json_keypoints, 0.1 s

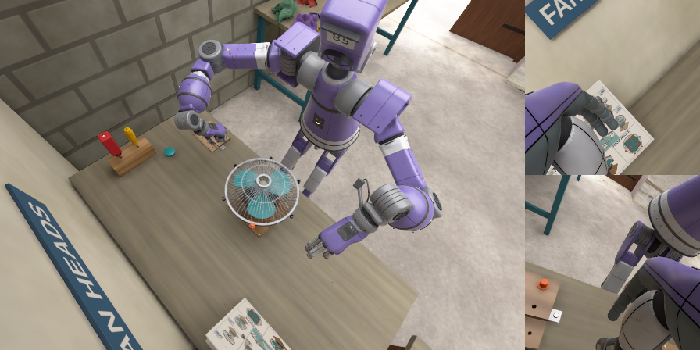R 362 -287 144, 0 0 -100, -96 30 0, 12, tips 15 28 124, 15 67 126, 7 44 74, -10 40 66. L 478 320 359, 10 -3 -99, -96 25 -11, 64, tips 15 -7 124, 24 -86 125, 7 -87 125, -10 -40 66. Base. Camera 760 291 1040, -41 -30 -86, -70 71 8
{"right": {"points": [361.9, -287.3, 264.2, 377.4, -292.1, 144.2, 346.7, -282.6, 144.2], "thumb": [15.0, 28.0, 124.0], "index": [15.0, 66.5, 125.6], "middle": [6.7, 43.6, 74.3], "ring": [-9.8, 40.0, 65.7]}, "left": {"points": [465.4, 323.6, 478.7, 436.9, 330.7, 354.9, 518.1, 309.4, 363.8], "thumb": [15.2, -6.7, 124.4], "index": [23.9, -85.7, 125.3], "middle": [6.7, -86.5, 125.4], "ring": [-9.9, -40.2, 66.0]}, "base": [0.0, 0.0, 0.000]}

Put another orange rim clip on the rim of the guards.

{"right": {"points": [321.2, -318.3, 242.7, 336.9, -321.3, 122.7, 305.2, -316.0, 122.7], "thumb": [15.1, 27.7, 124.1], "index": [14.8, 65.5, 125.2], "middle": [6.6, 43.6, 74.5], "ring": [-9.9, 40.2, 65.6]}, "left": {"points": [465.5, 323.6, 478.5, 436.8, 330.8, 354.8, 518.3, 309.5, 363.6], "thumb": [15.3, -6.5, 124.3], "index": [23.8, -85.3, 125.3], "middle": [6.7, -86.7, 125.4], "ring": [-9.9, -40.2, 66.1]}}
